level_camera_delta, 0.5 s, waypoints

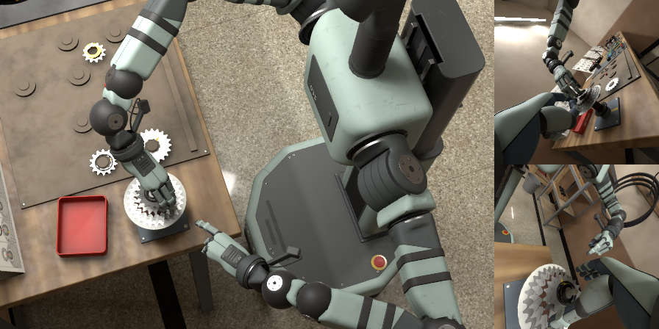R -164 1454 527, -5 99 -10, 74 -4 -67, 81, tips 12 -7 104, 18 86 105, 3 86 105, -10 87 102. L -45 1473 413, -38 88 29, 70 48 -53, 0, tips 27 -65 79, 24 -92 102, 4 -34 54, -8 -32 49. Base. Camera 2453, 1 93 37, 100 -1 0

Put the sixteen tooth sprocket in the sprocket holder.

R499518499500495499500t500501500i500500500m500501500r500500500 L500500500t501499500i500501500m500500500r500500501 B500500500
